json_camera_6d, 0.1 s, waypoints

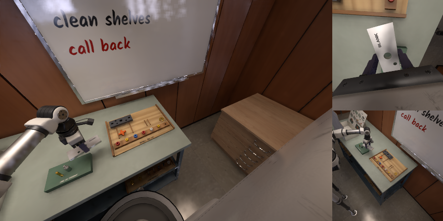R -413 178 559, 0 74 68, 72 47 -51, 53. Base. Camera 634, 0 -74 -68
{"arm": {"position": [-0.413, 0.178, 0.559], "rotation": [0.698, -0.487, 0.526, 0.717, 0.472, -0.514], "gripper": 0.053}, "base": [0.000, 0.000, 0.000]}

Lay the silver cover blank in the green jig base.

{"arm": {"position": [-0.457, 0.209, 0.525], "rotation": [0.811, -0.393, 0.433, 0.585, 0.543, -0.602], "gripper": 0.043}, "base": [0.000, 0.000, 0.000]}
